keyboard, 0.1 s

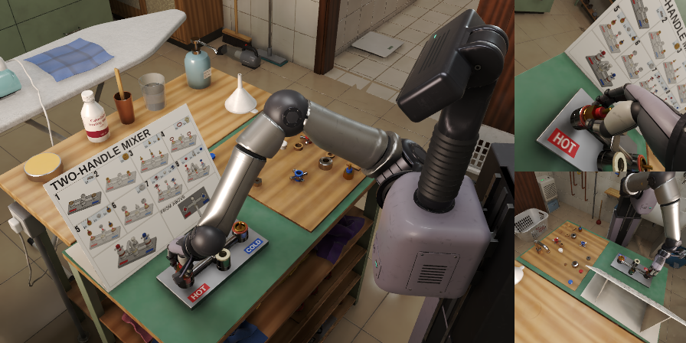R -181 930 695, 0 100 0, -70 0 71, 21, tips 13 22 104, 21 54 105, 5 57 105, -9 36 47. Base. Camera 1000, -1 67 74, 100 1 0

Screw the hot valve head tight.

> e7 x15
